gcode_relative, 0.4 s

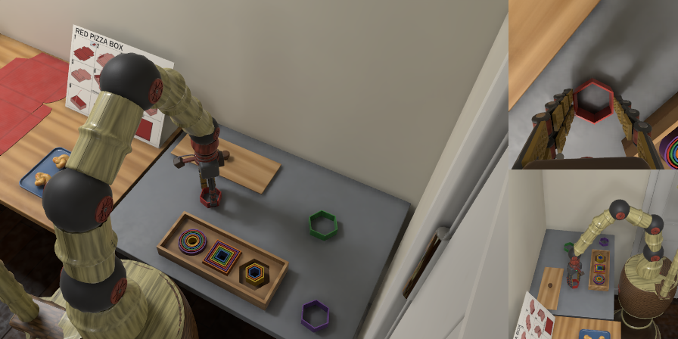R 518 -25 40, -1 0 -100, -81 -59 1, 59. Base. Camera -272 -452 1253, 59 21 -78, 34 -94 0

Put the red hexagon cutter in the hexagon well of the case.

G91 G1 X-13.6 Y-14.4 Z59.6 A-0.1 B-0.1 C1.0 S54.2
